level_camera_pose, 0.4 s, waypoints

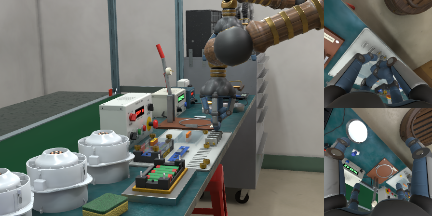R 295 152 1986, 0 100 0, -32 0 -95, 195, tips 0 -110 179, 109 0 179, 0 109 179, -109 0 179. L 195 375 1614, -4 99 -14, 96 0 -29, 0, tips 0 -16 152, 15 0 179, 0 25 112, -15 0 179. Base. Camera 426, -1 18 98, 100 3 0
R574538746500600500468500405195t500500500i500500500m500500500r500500500 L549594653496599486596500471000t500500500i500500500m500500500r500500500 B500500500

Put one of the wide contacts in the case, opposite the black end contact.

L549597653496599486596500472000t500498500m500501501
